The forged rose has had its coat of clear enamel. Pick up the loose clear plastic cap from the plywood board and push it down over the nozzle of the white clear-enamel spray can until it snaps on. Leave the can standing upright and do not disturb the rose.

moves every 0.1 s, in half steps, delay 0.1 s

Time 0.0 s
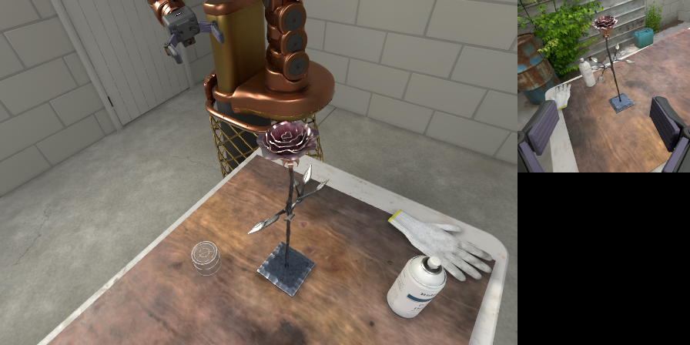C545 R465562413550523417414518453096e457524516

hold
R501512488503502501500
R498528471505504504500
R496548454509506509500
R493564440514510513500
R494574430518512513500
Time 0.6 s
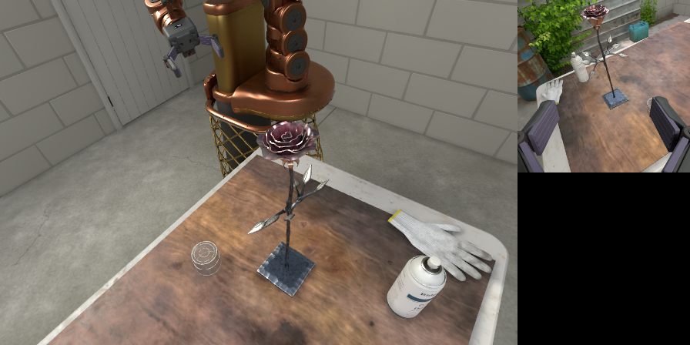C545 R464571404546530416411516457096e453525507

R494578429519514515500
R493578427520514516500
R493580427523516517500
R494582429525518516500
R494582430524520515500
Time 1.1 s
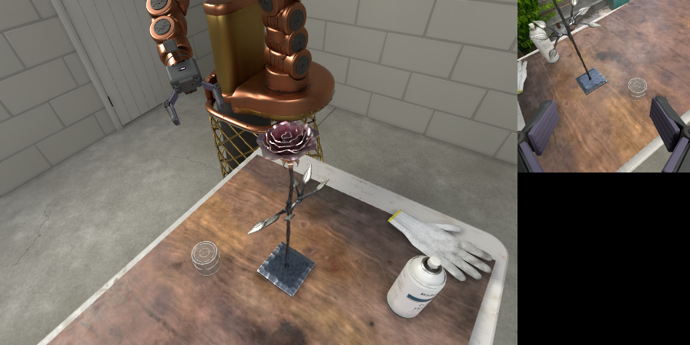C545 R463591386533549420406512468096e450526489

R494582430524520515500
R495582432524522515500
R495584432521524514500
R496584434520526512500
R496584434521526509500
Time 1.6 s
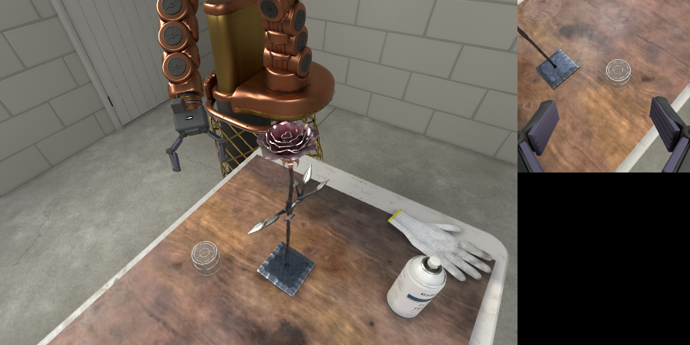C545 R461616366512569429401506489096e455530454

R496584434521524509500
R494582438518524508500
R498574445515520508500
R498562454512516505500
R496546463507512505500
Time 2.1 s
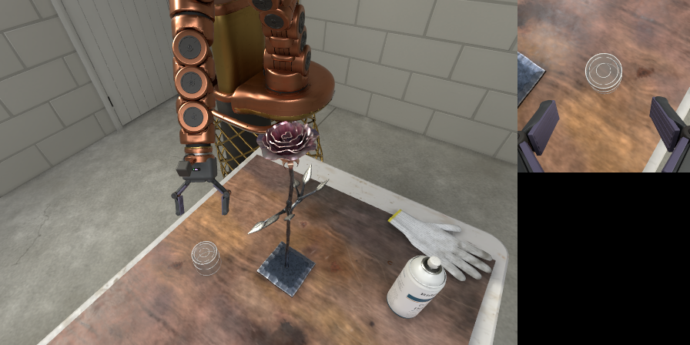C545 R461635351498580440400502506096e464536428

R496528480505508504500
hold
R499500498
hold
hold
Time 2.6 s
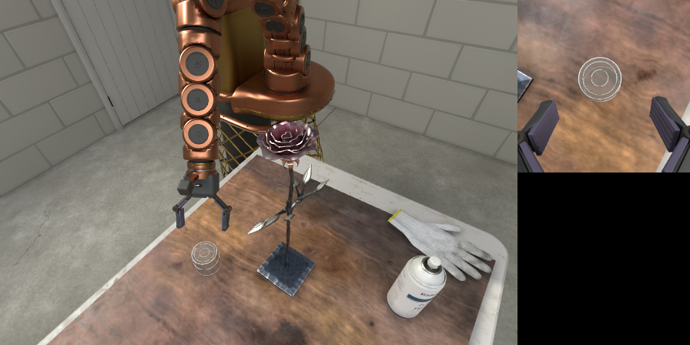C545 R460640347494582442401500511096e468540418

R499510494
R502526483
R503540471
R502548465500500500492
R500550466
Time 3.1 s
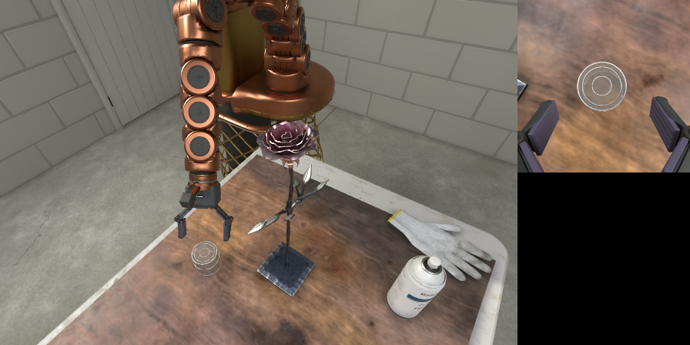C545 R460648342494582443401500511096e469547412

R500548470498500501484
R496536475
R497524481
R500514491
R501506497
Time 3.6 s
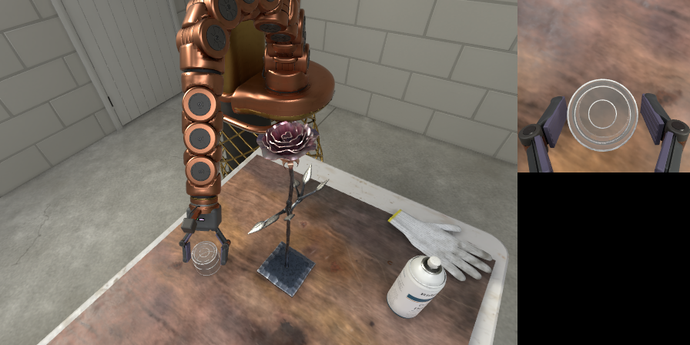C545 R460657336494582443401500510080e469556407

hold
R500500500500500500470
hold
R500500500
hold
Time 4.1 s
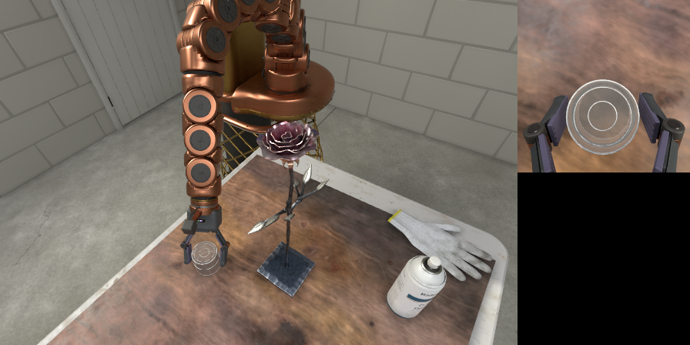C545 R460657336494582442401500510071e468557407

hold
hold
hold
hold
R506482506500498500500
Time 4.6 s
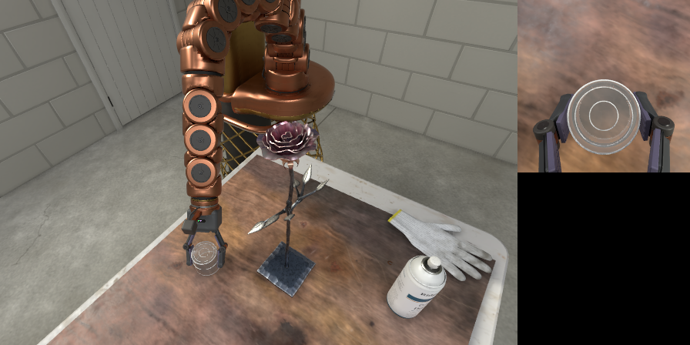C545 R460657336494582442401500510063e469557407

R514462513500496500500
R529444530500494500500
R544436544502492499500
R554430555504490498500
R562434560504488498500
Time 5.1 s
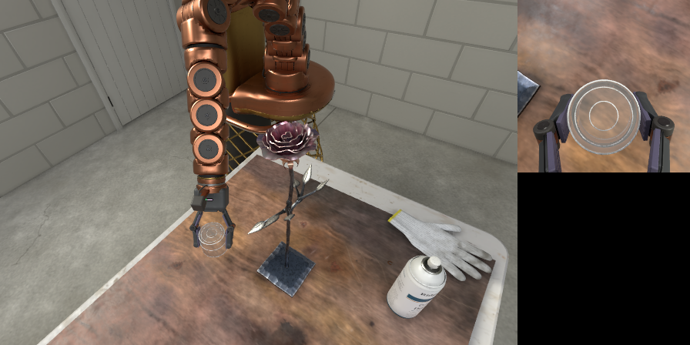C545 R468644343496581442400499506063e470546414

R564434564504488498500
R567436562504486498500
R569440561506486499500
R572440559506486499500
R577442559504486500500
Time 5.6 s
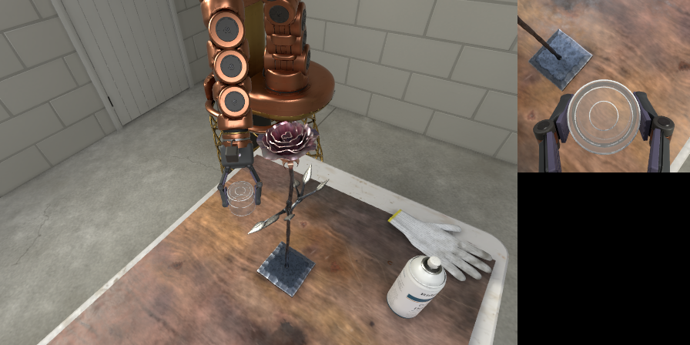C545 R486627360503582443400499494063e479528429

R579444555504484498500
R585444548504484498500
R591448542504486500500
R595450529504486500500
R601452514504486498500e595462524
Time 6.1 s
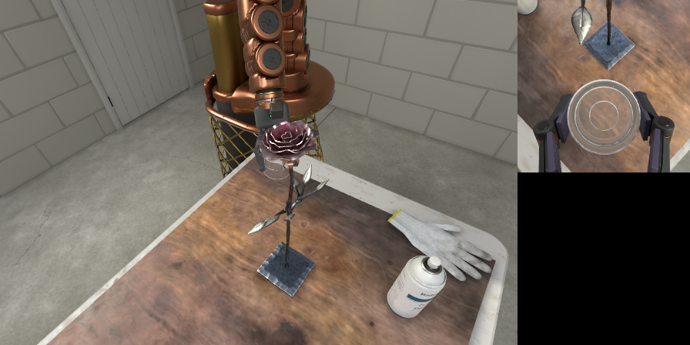C545 R511611373510583446402499480063e505509443

R605460496501486497500e588474512
R607468479499486498500e588486496
R602476457499486498500e583496478
R594484443499488498500e571506464
R585492430496488497500e559516453
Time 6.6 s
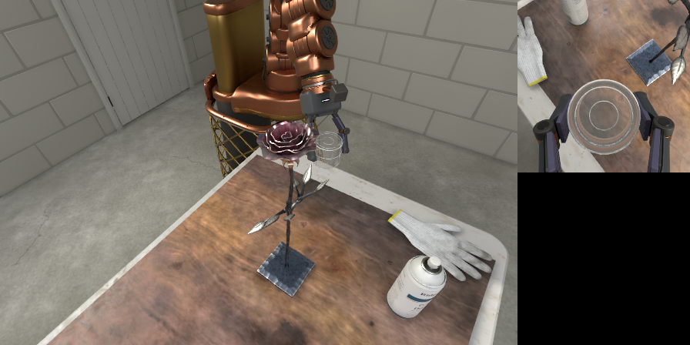C545 R536604368516584448405500470063e526506442

R579492419495490496500e548520445
R567496410495490496500
R559500403494490497500
R553502399494490497500
R548504395494490497500
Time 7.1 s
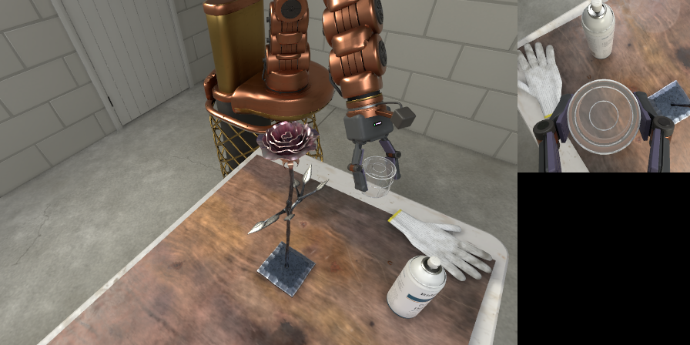C545 R555603345521583449408500462063e542513427

R544506395494490497500
R545506397493490495500
R542508405494492494500
R538506414495492496500
R528502430495492496500
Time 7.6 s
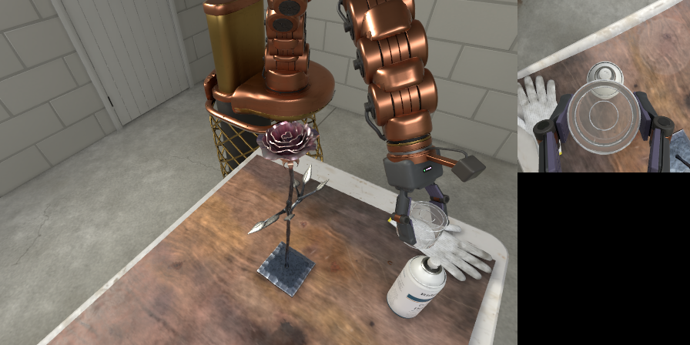C545 R568606316525583450411499454063e544530403

R522504452
R511502474
hold
R499498498
hold
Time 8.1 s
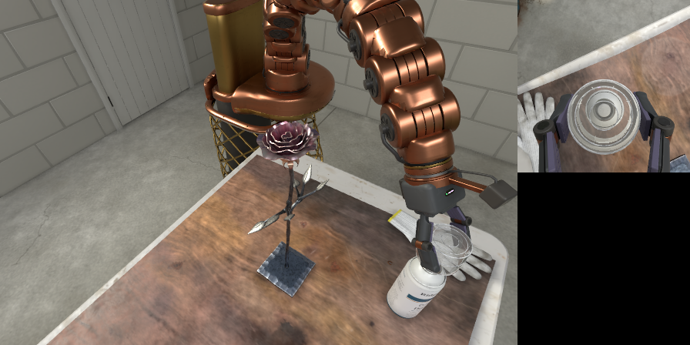C545 R570607310528581449412500453063e541534397

R500502500
R502514499
R502530499
R502542499
R500548500
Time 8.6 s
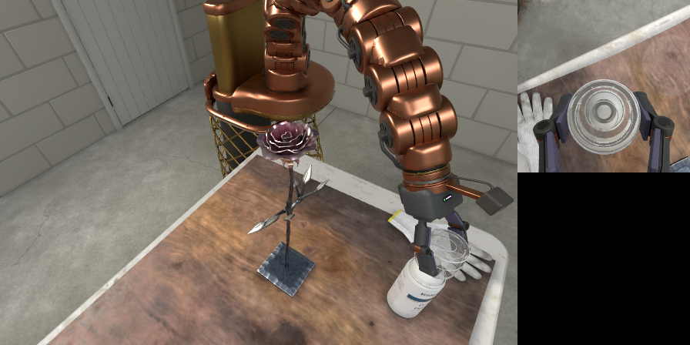C545 R571611310528582449412500452063e542536396

R500542500
R500532500
R503522501
R503518501
R501514502
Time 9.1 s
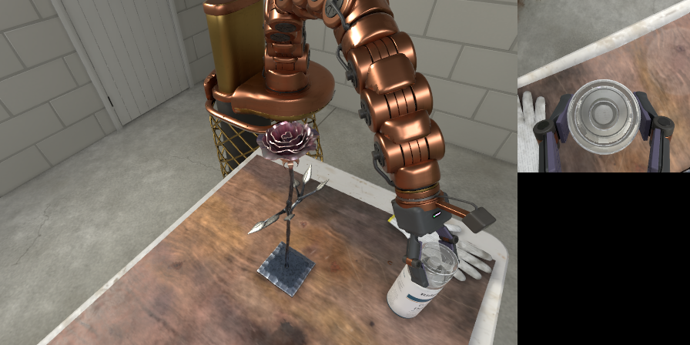C545 R571620309527581449412500453063e542541394

R500516500
R500518500
R500520500
hold
hold
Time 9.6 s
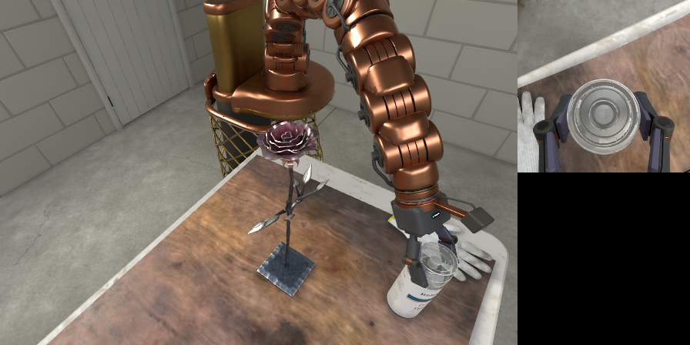C545 R571621310528581448412500452063e543542394

R500514500
R500506500
R500500500
R500494500
hold
hold
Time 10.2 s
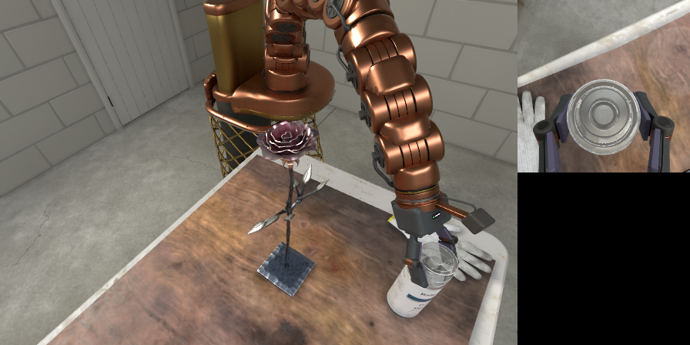C545 R571620310527582449412500453063e543542394

hold
R498500501
R500504500500500500519
R500504500
hold
hold
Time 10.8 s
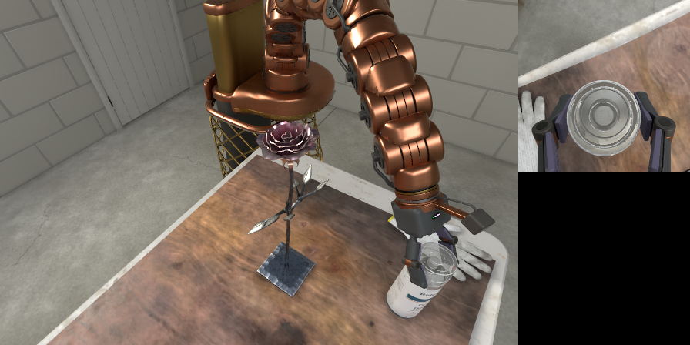C545 R571621309527582449412500453067e543542394

hold
hold
R499498503
R495486512
R489470522
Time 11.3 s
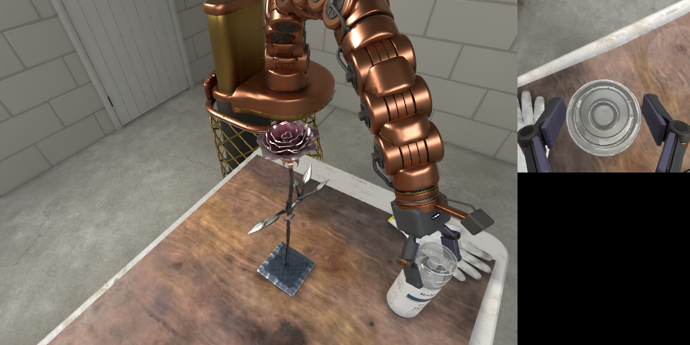C545 R570621310527582449412500453082e543540395

R480452535
R474438545500500500514
R473430551
R475434547
R481446540
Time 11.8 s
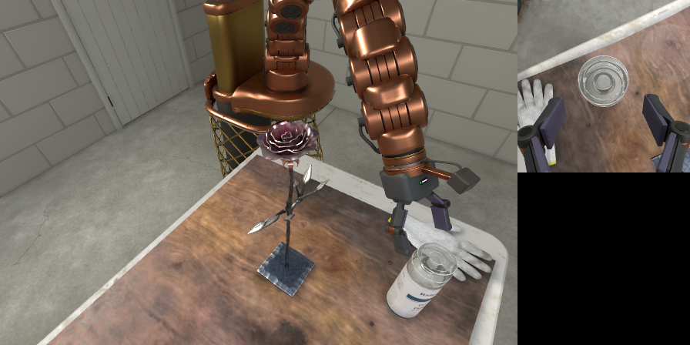C545 R565608319528581448412500452086e542527404

R484460529
R491478516
hold
hold
hold
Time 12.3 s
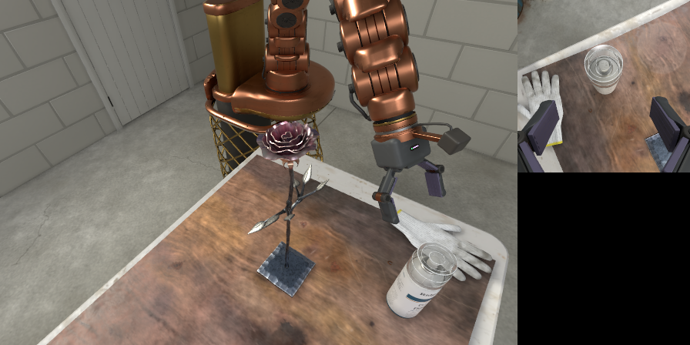C545 R562599326528581449412500452096e541520411

hold
hold
hold
hold
hold
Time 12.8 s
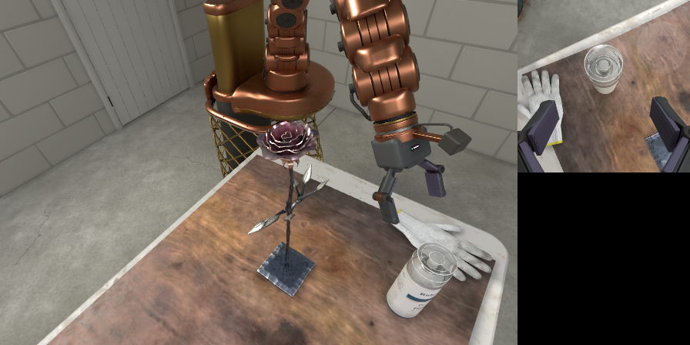C545 R562599326528581449412500452096e541520411

hold
hold
hold
hold
hold
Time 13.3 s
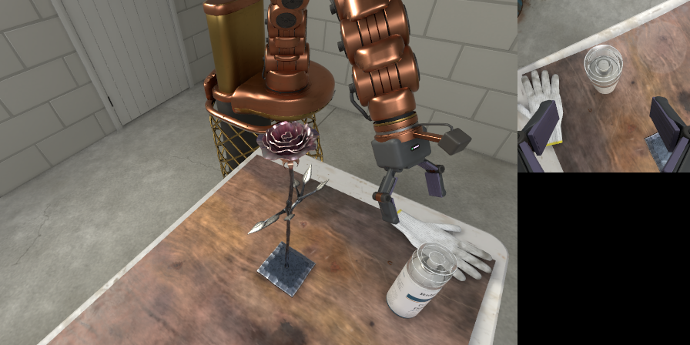C545 R562599326528581449412500452096e541520411

done
